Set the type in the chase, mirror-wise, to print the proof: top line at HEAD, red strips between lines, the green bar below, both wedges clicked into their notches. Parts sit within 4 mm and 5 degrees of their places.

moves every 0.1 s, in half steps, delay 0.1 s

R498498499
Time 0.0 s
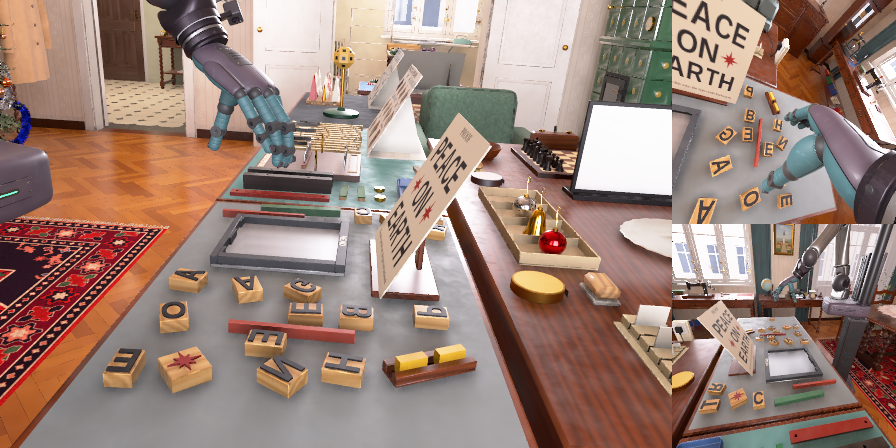C522 R477553430500600500591500458096t515488623i521606624m504606625r487607622l472604602e392446402

B500503502
B499511509
B498523518
B496536528
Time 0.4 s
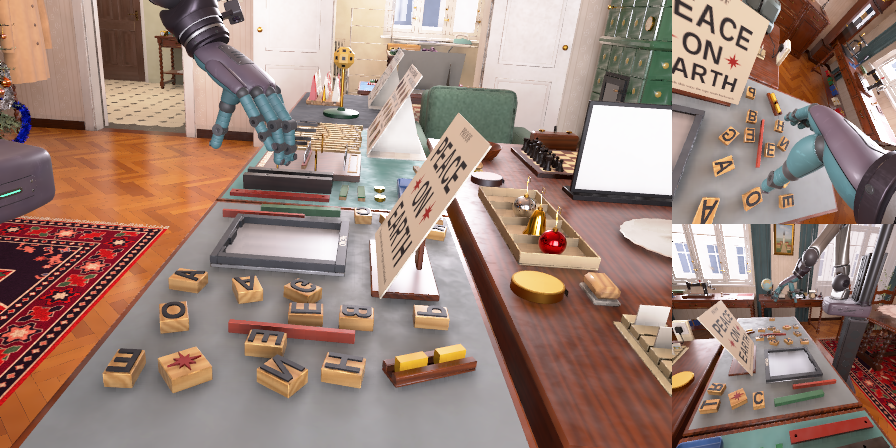C522 R477553433500600500591500459096t515488623i521606624m504606625r487607622l472604602e392446403

B495546535
B494554542
B493560547
B492565551
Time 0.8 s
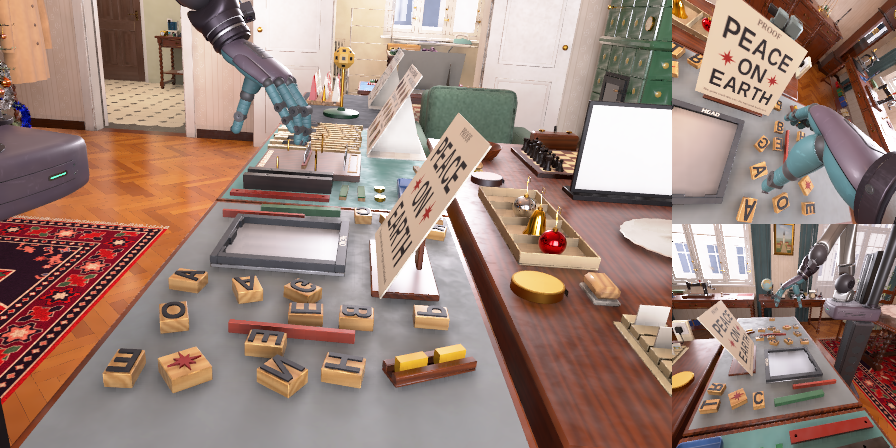C522 R480553465500600500595500469096t515488623i521606624m504606625r487607622l472604602e398446423

B491567552
B491566551
B492563549
B493558546
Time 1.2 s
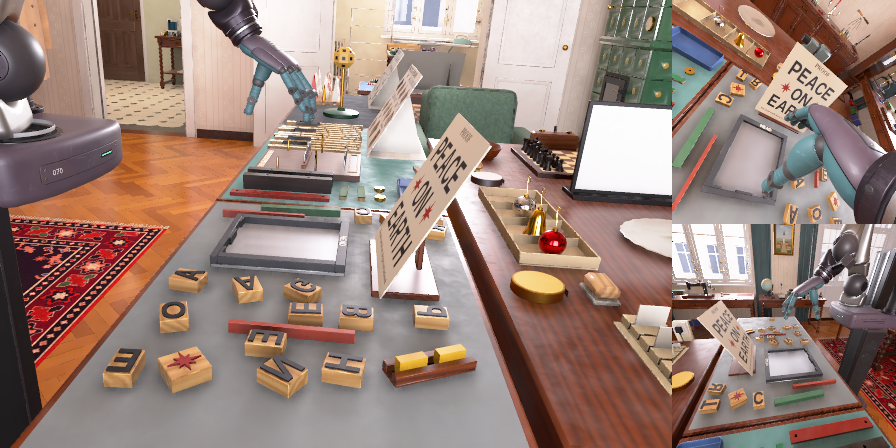C522 R478553509500600500599500483096t515488623i521606624m504606625r487607622l472604602e403446455

B494551541
B495542533
B497532525
B498520516
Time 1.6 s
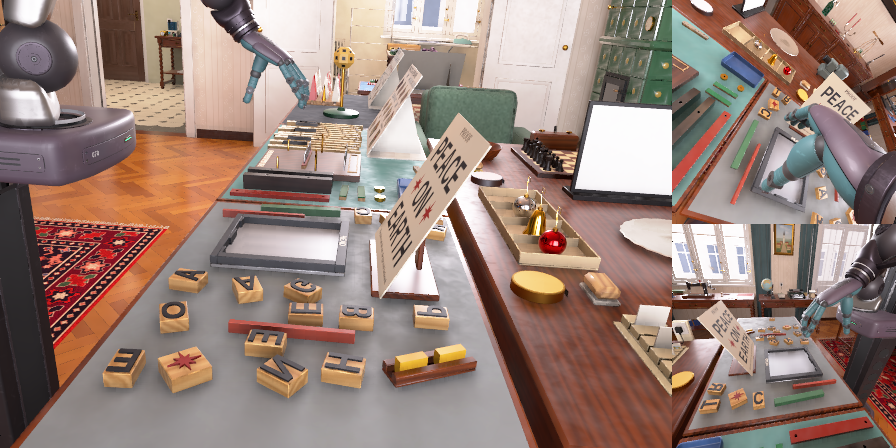C522 R472553541500600500600500494096t515488623i521606624m504606625r487607622l472604602e403446481

B499509507
hold
hold
hold
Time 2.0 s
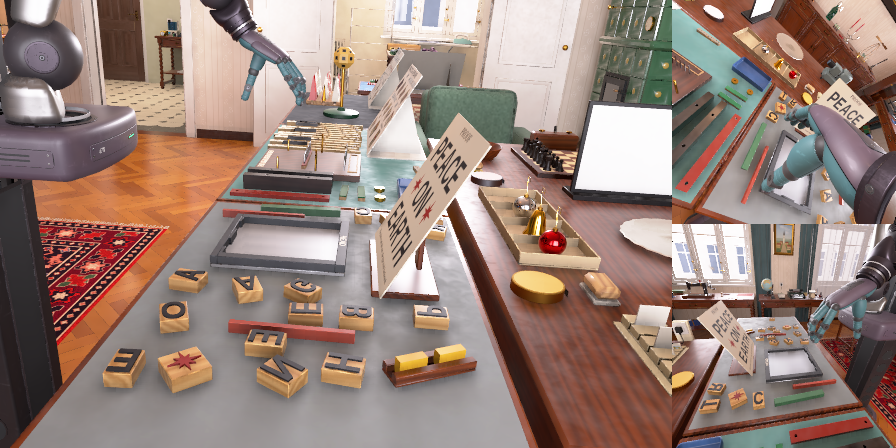C522 R471553545500600500600500496096t515488623i521606624m504606625r487607622l472604602e403446487

hold
hold
hold
hold
hold
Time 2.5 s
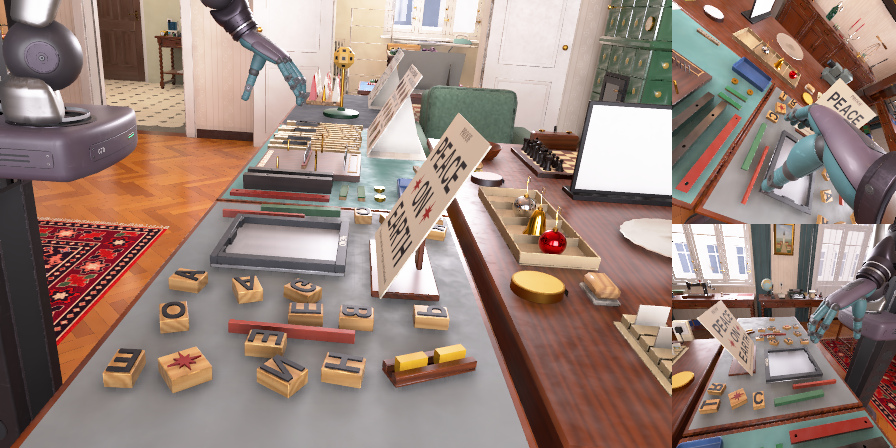C522 R471553546500600500600500496096t515488623i521606624m504606625r487607622l472604602e403446487

Rr500499500
Ri501500500m501500500r500480501l501492504
Ri502500500m502500500r501448487l503463506
Ri502500500r502438457l507439486
Rr502460447l506448460
Rl504475456
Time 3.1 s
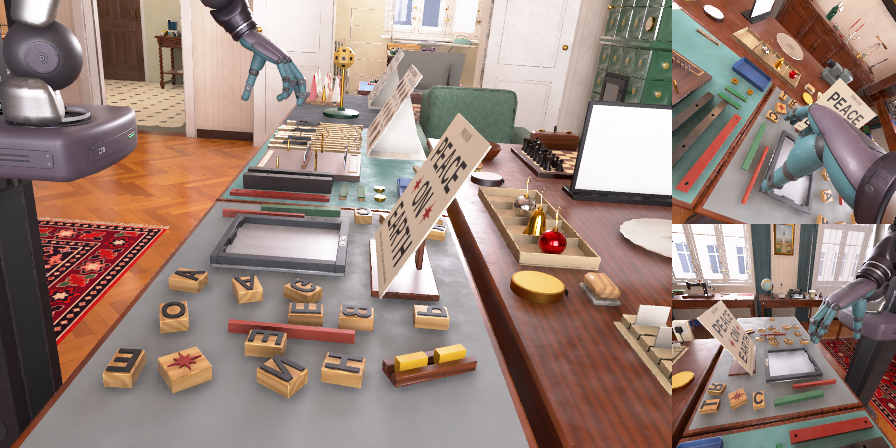C522 R471553546500600500600500496096t515488623i523605624m506606625r489552605l475563607e403446487

Rr501499488l500497472
Rr500500498l500500492
R501500498500498500500t500505501i500493501m500494500r500500497l500501496
R513512495500486500500t500512501i500485501m500488500
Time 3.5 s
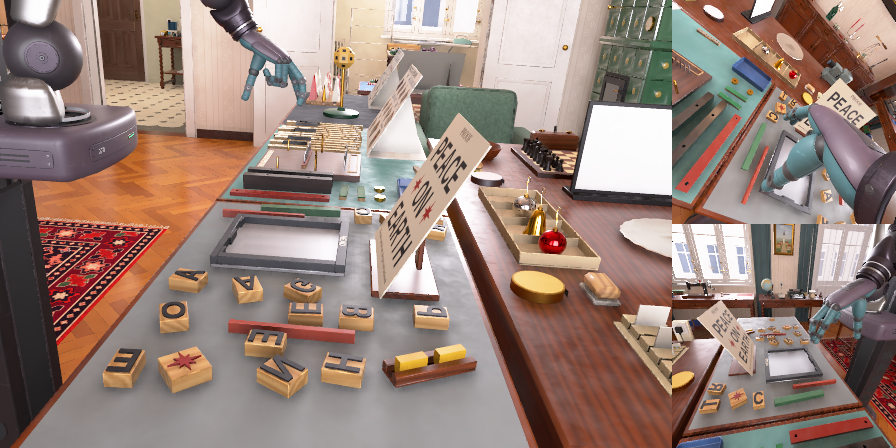C522 R471553546500600500600500496096t515488623i523606624m506606625r490540569l478539562e403446487

R531526493500472500500t500513501i501486501m500488500
R556548487500448500500t500513500i501489500m500488500
R576566484500430500500t500511500i500496500m500488500
R590578481502418500500t500506500i500496500m500495500
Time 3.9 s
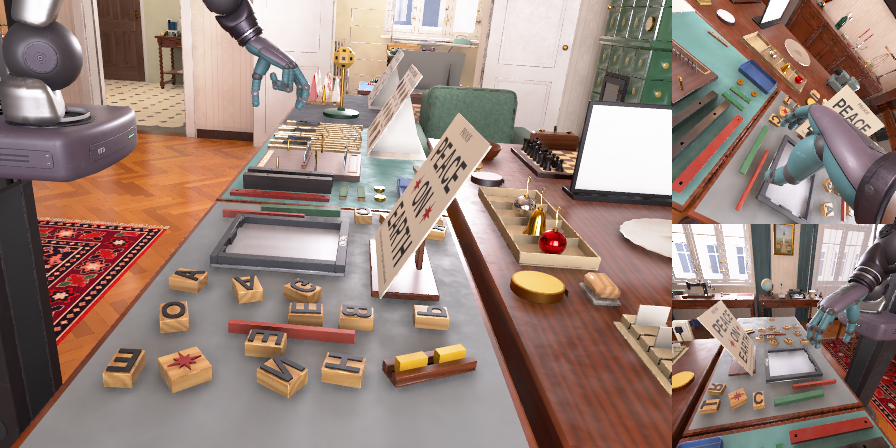C522 R475556545500600499600500509074t515502624i524589626m506592625r490540566l478539560e406447487

R594584480502412500500t500504500i500496500m500496500
R592582479502414500500t500507500i500496500m500498500r500500499l501500499
R590576479502418500500t500501500i500498500r500501500l501500500
R588570480504424499500r500501500
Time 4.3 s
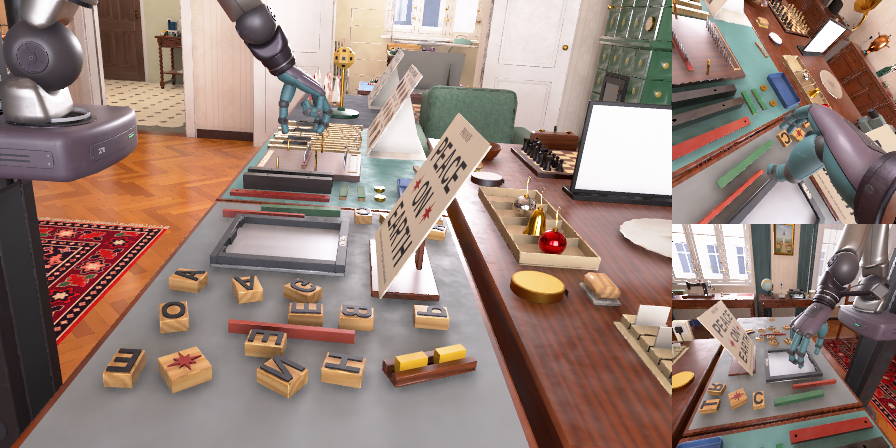C522 R489570543499600498585502552059t515510624i524584626m506585625r490540566l478539560e425454482

R588564482506426499500t500498500r500500501e655686308
R588560482505426497500r500499500e625708333
R589564484503422497500e604724373
R591570483503418497500r500500499e586736410
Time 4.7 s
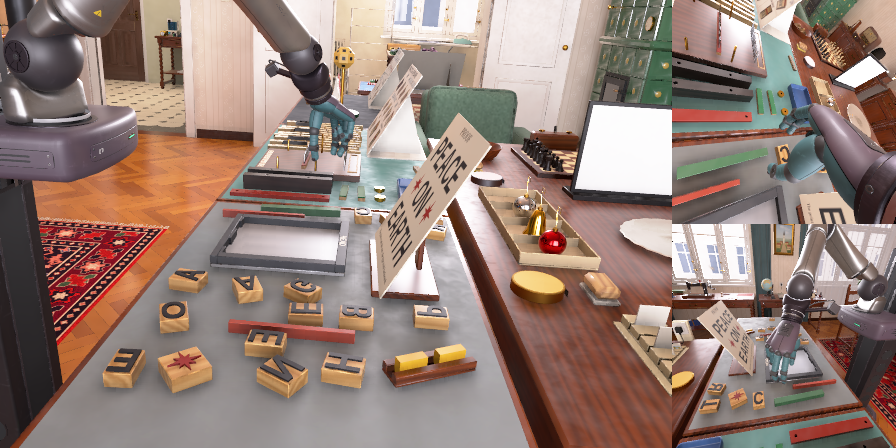C522 R503581540499600498557502582059t515510624i524583626m506584625r490540567l479539560e451479455

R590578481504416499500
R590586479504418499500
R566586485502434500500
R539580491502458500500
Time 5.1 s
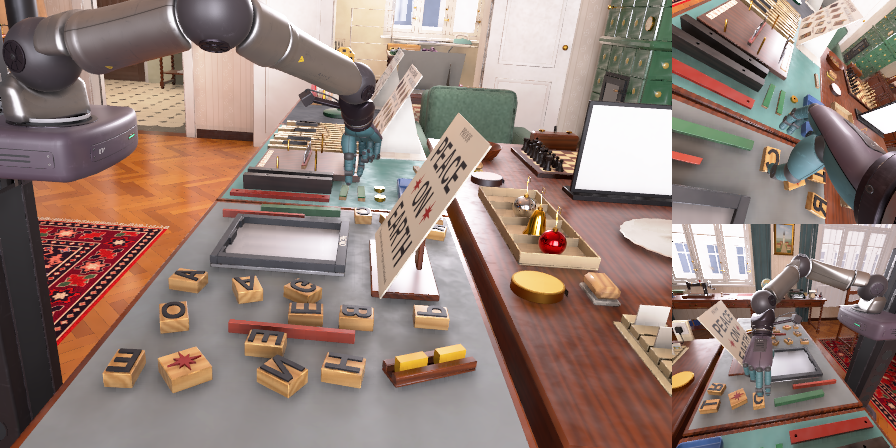C522 R518593538500600499517501599059t515510624i524583626m506584625r490540566l479539560e464515444

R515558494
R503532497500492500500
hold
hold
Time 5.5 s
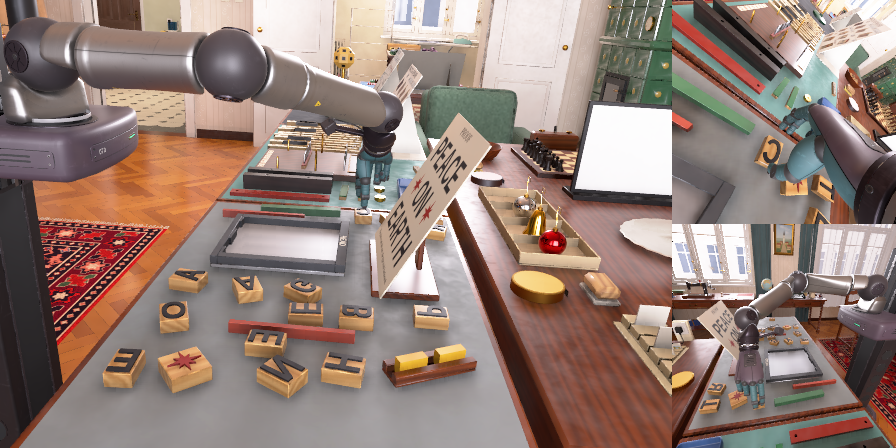C522 R523604536500600500499500600059t515510624i524583626m506584625r490540566l479539560e467528448

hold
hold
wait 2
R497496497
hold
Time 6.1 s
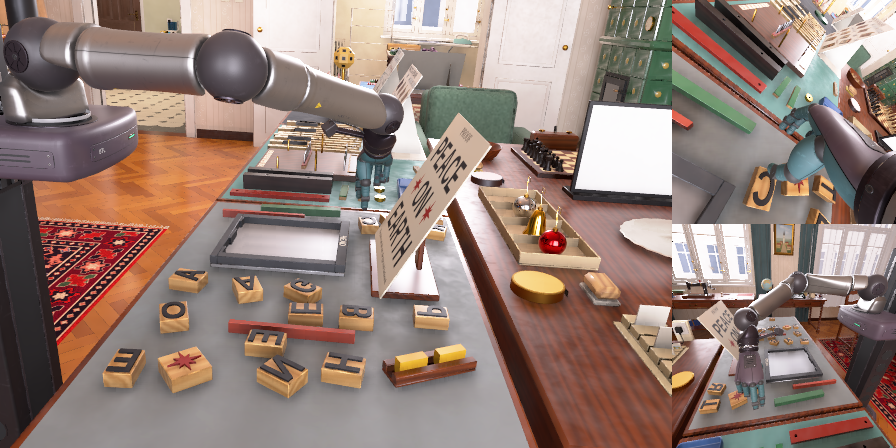C522 R523604537500600500498500600059t515510624i524583626m506584625r490540566l479539560e467529449

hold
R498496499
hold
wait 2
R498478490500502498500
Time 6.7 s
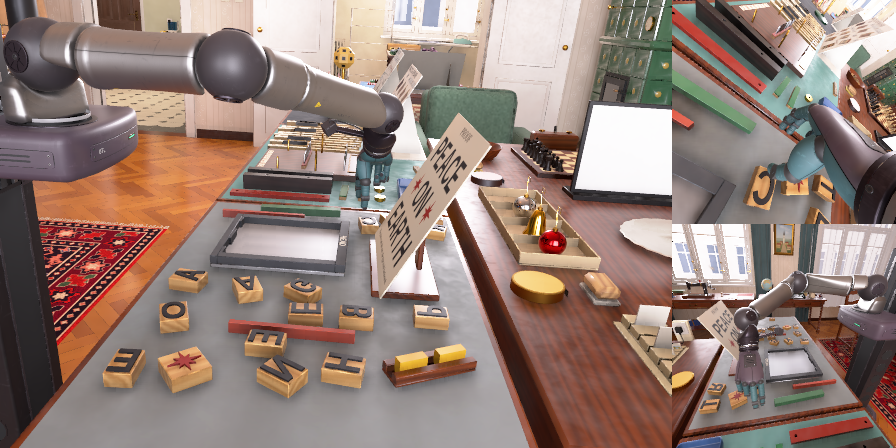C522 R523604536500600500498500600059t515510624i524583626m506584625r490540566l479539560e467528448

R497458476500508498500
R494448438501520498500
R491452399501532498500e452450410
R490462367501544498500e433448388
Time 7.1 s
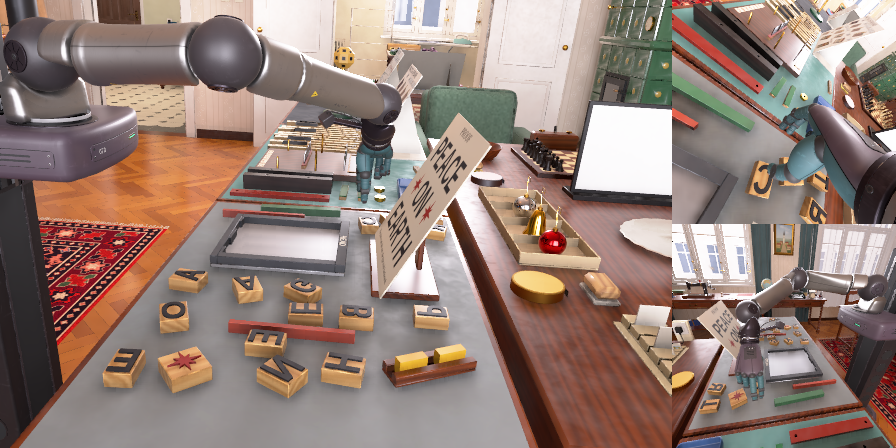C522 R523598532501600500504500600059t515510624i524583626m506584625r490540566l479539560e465524445

R486470351500548498500e423446389
R485476347500550498500e416444396
R485476345500550498500e413444407
R487476347500552498500e409442418
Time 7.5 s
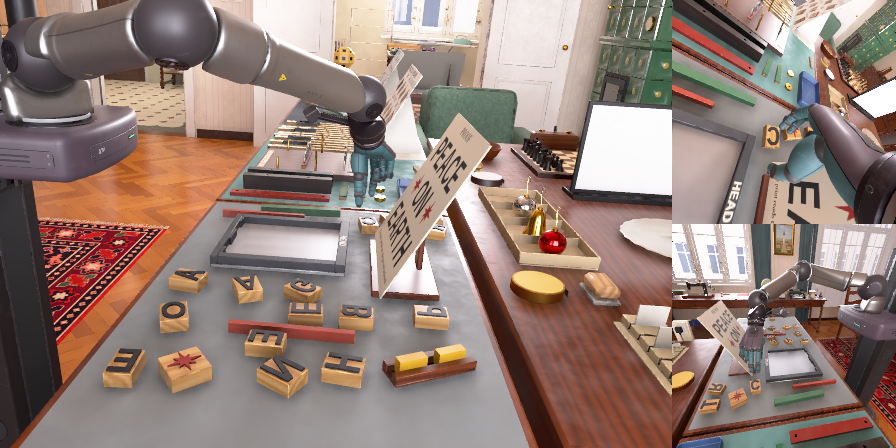C522 R521593509502600500529500596059t515510624i524583626m506584625r490540566l479539560e454516428

R487476345498552499500
R487478345498552499500
R487478345498550499500
R487478347498550499500
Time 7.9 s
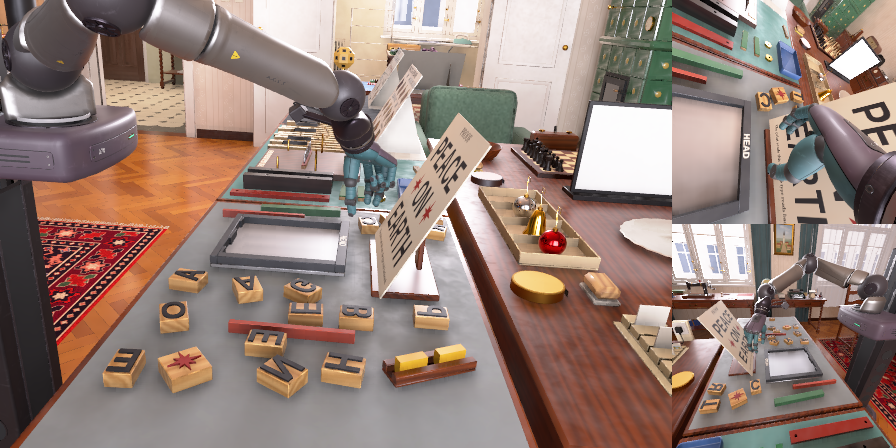C522 R519590484503600498555500584059t515510624i524583626m506584625r490540566l479539560e439506415

R487476347498550499500e416450466
R487476347498552499500e420452473
R487476347498552499500
R493480346498554499500
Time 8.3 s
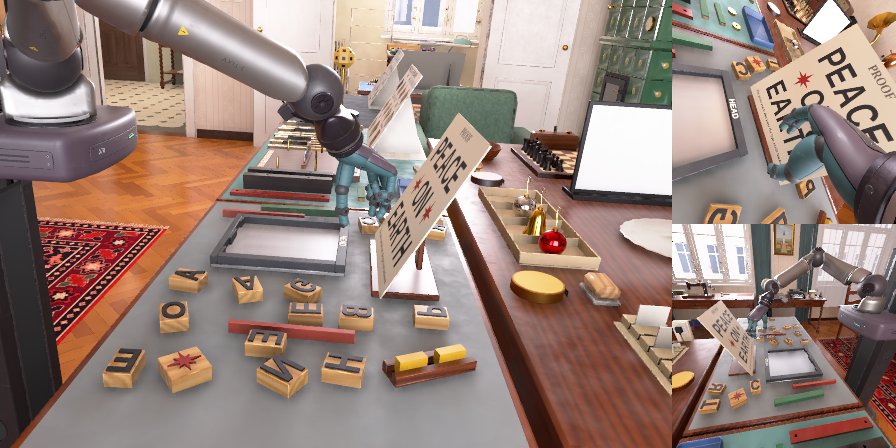C522 R518586460503600497576500565059t515510624i524583626m506584625r490540566l479539560e426497409

R503486347498556499500
R528498356500564500500
R555514374500568500500
R589534414502568501500
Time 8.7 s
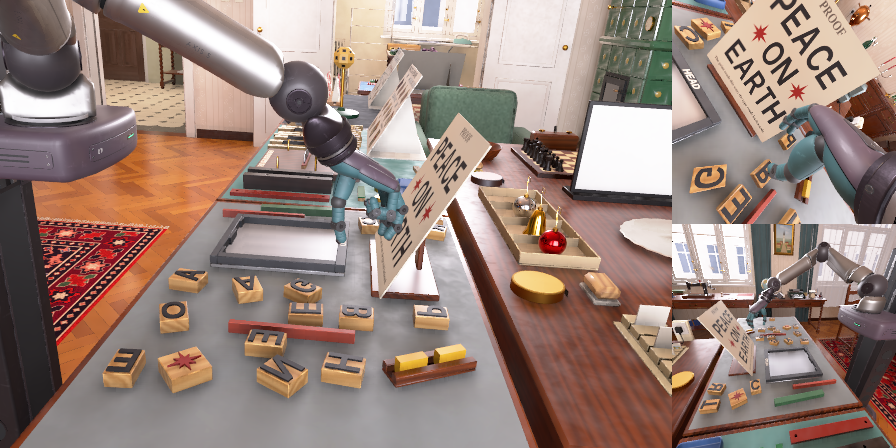C522 R519585436502600496593500538059t515510624i524583626m506584625r490540566l479539560e418491409

R613552455504562501500
R625564491506554501500e636530581
R620572511506546499500e630546583
R588572515503532497500
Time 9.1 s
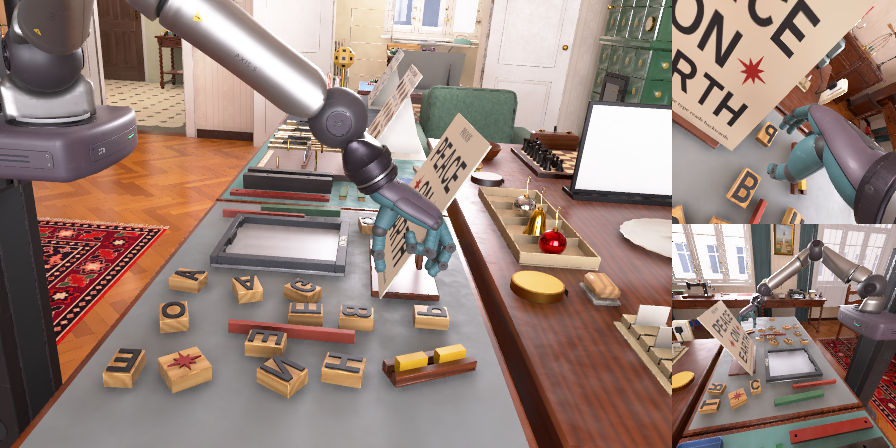C522 R536593428499600499600501505059t515510624i524583626m506584625r490540566l479539560e433491418

R552566512
R520546508
R505526505
hold
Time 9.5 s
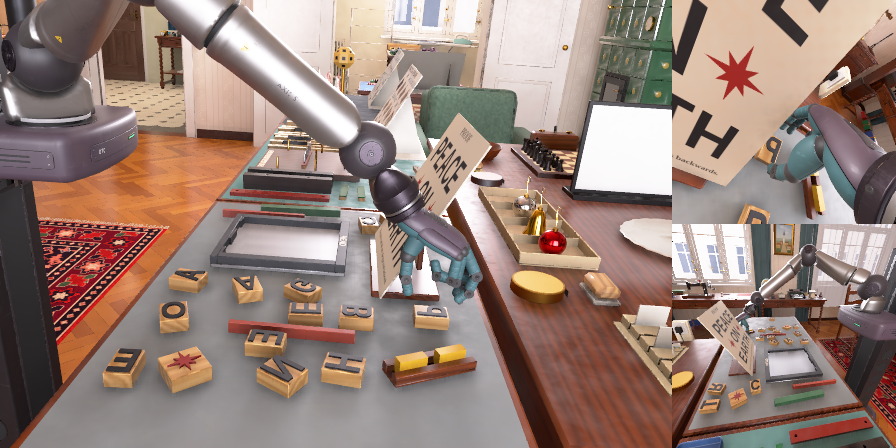C522 R545603429500600501600500494059t515510624i524583626m506584625r490540566l479539560e446498426

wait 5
R499498502
hold
hold
R499512502
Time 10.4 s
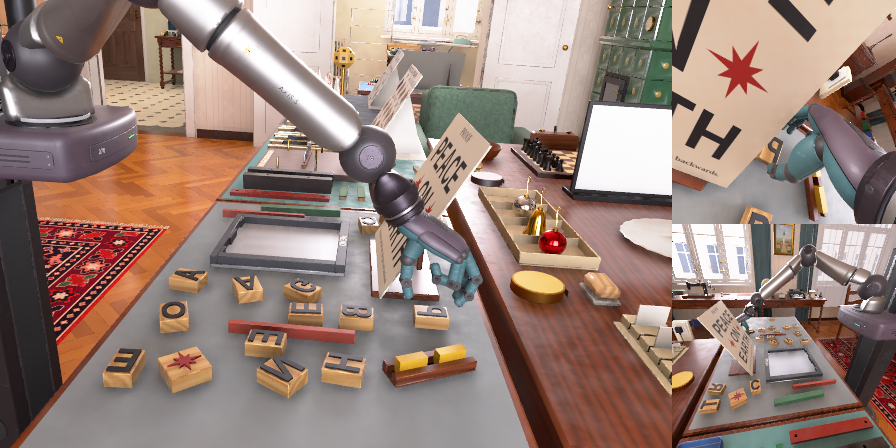C522 R545604429500600500600500494059t515510624i524583626m506584625r490540566l479539560e447498427

R499526502
R497536503
R496536501t500505500i500495500m501495500
R496526499
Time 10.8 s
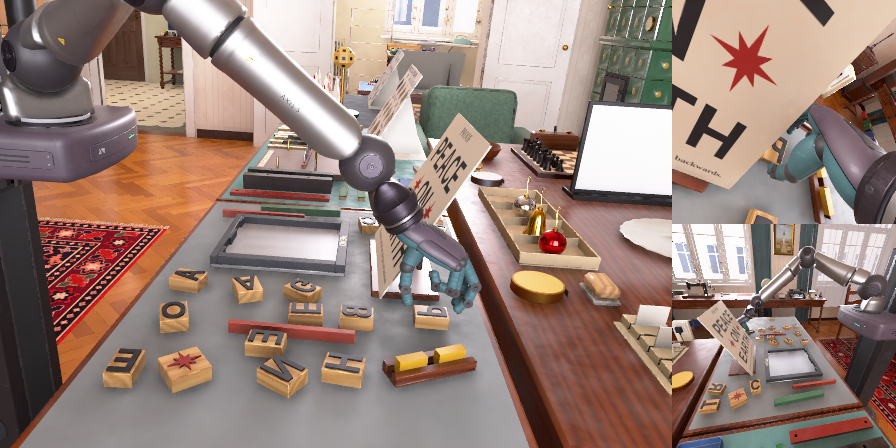C522 R545608430500600500600500494059t515510624i524583626m506584625r490540566l479539560e448500427

R498516500t500505500i500495500m500495500
Rt500504500i500495500m500495500
Rt500499500i500499500m500499500
Rt500504499i500498499m500499499l500500499
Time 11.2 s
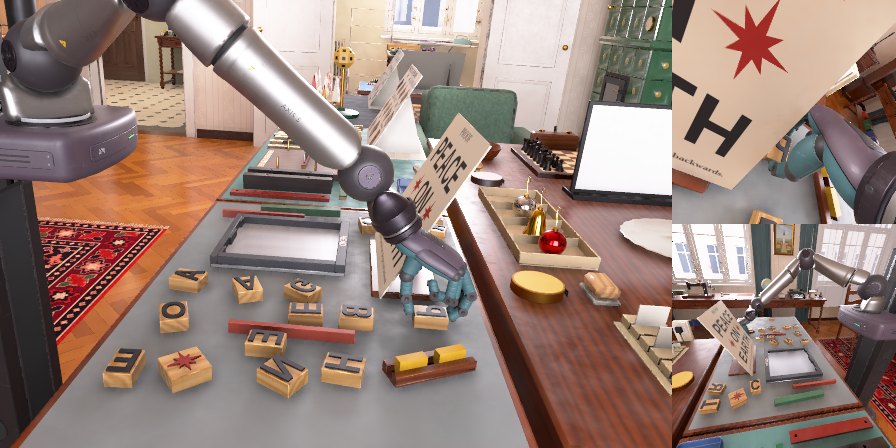C522 R545610430500600500600500494050t515514624i524578626m507578626r490540566l479539560e449502427

Rt500509499i499497499m500497499r500500497l500500497
Rt501512499i499495500m500495499
Ri499495500r500500497l501500497
R498486500t501512499i500493499m500494499r500500497
R498464500l501501498
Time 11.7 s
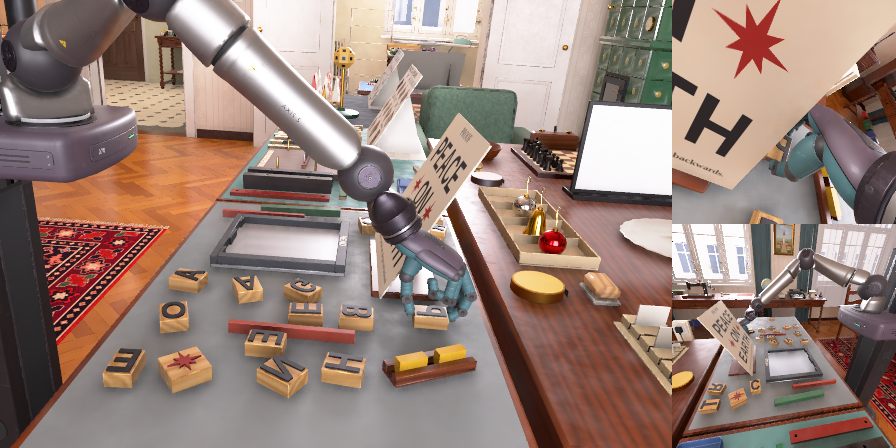C522 R545611430500600500600500494047t515516624i523577626m507578625r490540563l479540556e449502427

R483438498500506500500r500500497l500500498
R455420494500518500500l500500498
R419428498499530502500r500501497l500500498
R386452512499538502500
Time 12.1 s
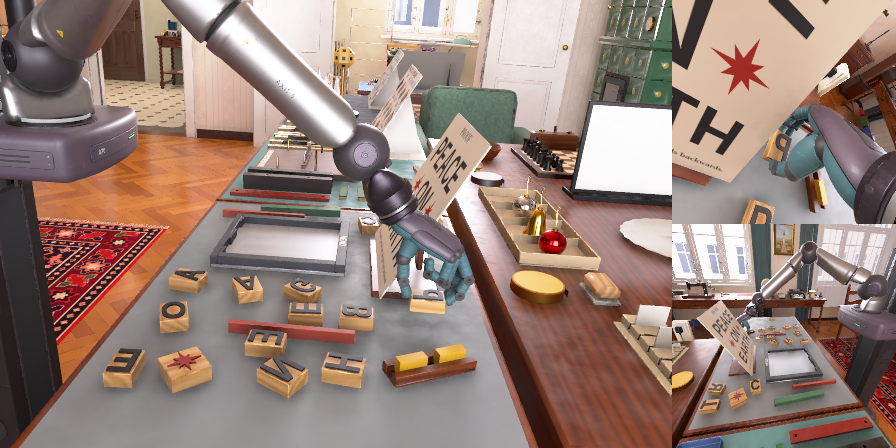C522 R542602429500600500599500489047t515515624i524577625m507577625r490540559l479540554e447495429

R370476534500534500500r500501498l500501498
R368488561500524500500
R378490586500510500500
R394492609500496500500r499501499l500501499
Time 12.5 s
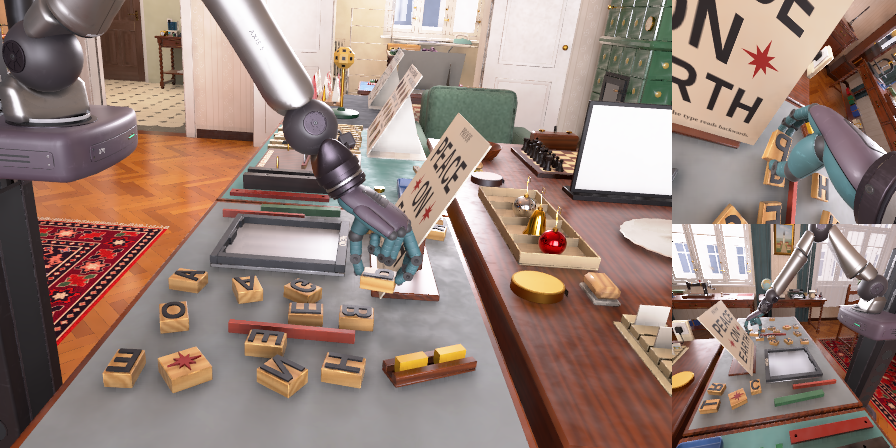C522 R525598434500600500597500474047t515515624i524577625m507577625r490541557l478541552e447475452

R405496623500486500500
R416498633500478500500
R421500636500474500500r500502499
R425500637500472502500e476480600
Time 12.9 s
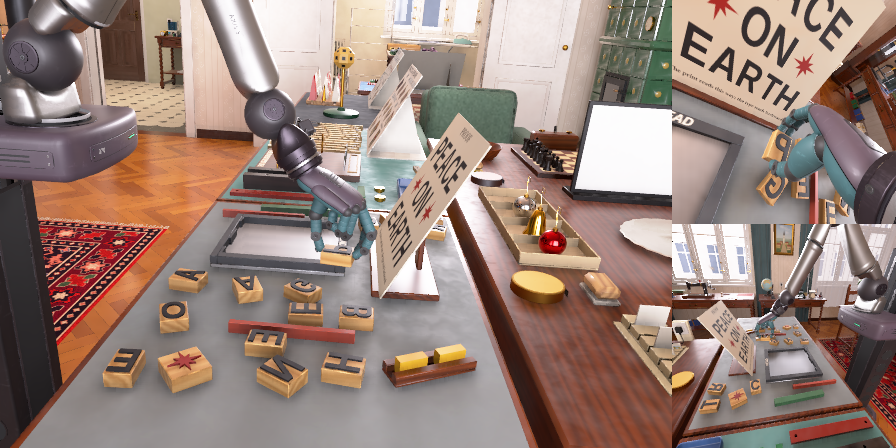C522 R508597454500600500598500480047t515515624i524577625m507577625r490542556l478542551e445468473

R435508620500476502500e484490588
R453520589500482502500e498506570
R470524554e508514545
R483520524500494500500e509512522
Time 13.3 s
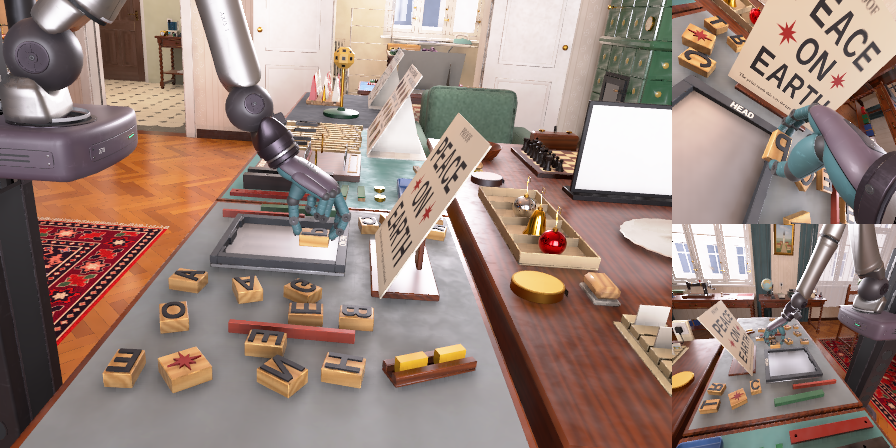C522 R498599473500600500600500492047t515515624i524577625m507577625r490543556l478542551e442466488

hold
R496502501
hold
hold
hold
